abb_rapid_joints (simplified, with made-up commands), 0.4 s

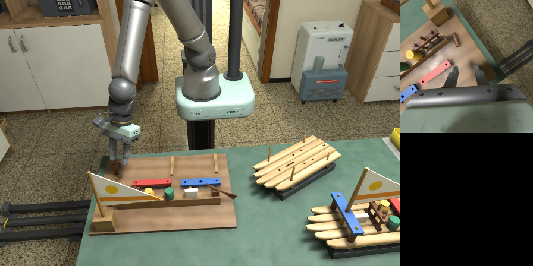R joints 52 22 17 124 -19 15 12, 431 -290 99, 29 -18 -94, -54 -84 0, 38. Torso joints 493. Camera 1148 -72 780, -77 4 -64, 7 100 -3
MoveAbsJ [52.3,22.4,17.2,123.7,-18.5,15.5,12.0], v10, fine, tool0;
g_MoveTo 38.3;
Set_torso [493.0];

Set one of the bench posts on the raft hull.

MoveAbsJ [70.4,26.2,33.1,121.8,-17.2,17.9,-10.9], v200, fine, tool0;
